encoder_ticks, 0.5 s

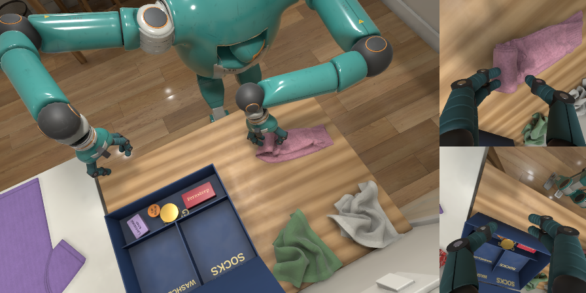R joints 101 121 -68 115 112 -91 -105, 370 -461 189, -1 1 -100, -58 82 1, 52, tips 0 -35 145, 12 34 147, -12 34 147. L joints 116 28 -80 104 -97 99 155, 425 -20 58, 17 23 -96, 55 78 28, 40, tips 0 30 146, 12 -28 147, -12 -28 147. Torso joints 384. Base. Camera 719 -216 852, -39 5 -92, 34 94 -9
3200,3424,1273,3355,3317,1015,858,52,0,-35,145,12,34,147,-12,34,147,3365,2370,1137,3232,940,3176,3814,40,0,30,146,12,-28,147,-12,-28,147,384,0,0,2048

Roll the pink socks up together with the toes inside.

3200,3424,1273,3355,3317,1015,857,52,0,-35,145,12,34,147,-12,34,146,3350,2366,1125,3229,922,3165,3816,41,0,30,146,12,-28,147,-12,-28,147,384,0,0,2048
